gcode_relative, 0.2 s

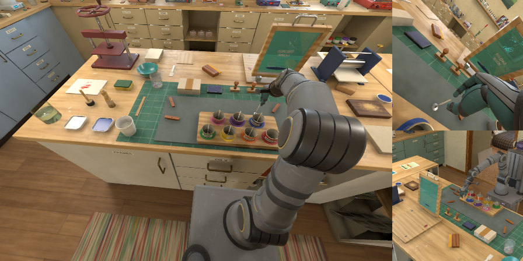R 546 -90 100, 0 0 -100, 99 -12 0, 8, tips 13 25 105, 13 53 105, 6 37 62. Base. Head 6 54. Camera 12 166 572, 58 6 -81, 10 -99 0

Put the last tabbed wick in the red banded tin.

G91 G1 X0.4 Y-0.3 Z-11.5 A0.0 B0.0 C0.0 S7.6
